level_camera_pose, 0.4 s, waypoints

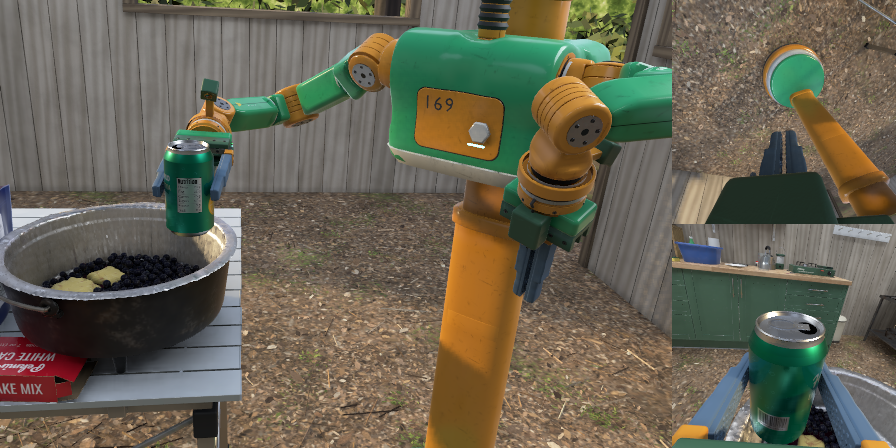R -185 266 765, 1 22 -97, -100 -2 -2, 64. L 234 307 606, 10 93 36, -70 -19 69, 3. Camera 508, 2 37 93, 100 -5 0
R454566441501522403400498498064 L559577401510593536430481569003

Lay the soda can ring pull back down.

R434567447481523405402498519055 L559577401510593536430481569007
